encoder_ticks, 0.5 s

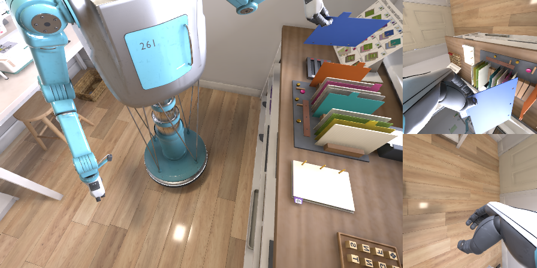R joints -23 18 7 80 2 -48 7, 145 -444 619, -51 -21 -84, 86 -24 -46, 40, tips 15 19 125, 21 74 125, 4 75 126. L joints -21 48 60 139 59 -91 -71, 323 531 1143, 42 74 -53, -62 66 42, 0, tips 15 -41 124, 18 -51 125, 5 -52 125. Torso joints 380. Base. Camera 630 -209 1464, -45 31 -84, 58 82 0
1790,2255,2128,2956,2068,1503,2125,40,15,19,125,21,74,125,4,75,126,1814,2599,2733,3625,2725,1010,1240,0,15,-41,124,18,-51,125,5,-52,125,380,0,0,2048

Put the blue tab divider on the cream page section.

1796,2258,2127,2948,2072,1504,2122,41,15,19,125,21,74,126,4,75,126,1818,2608,2724,3627,2723,1009,1250,0,18,-64,113,20,-33,117,5,-45,121,380,16,-16,2032
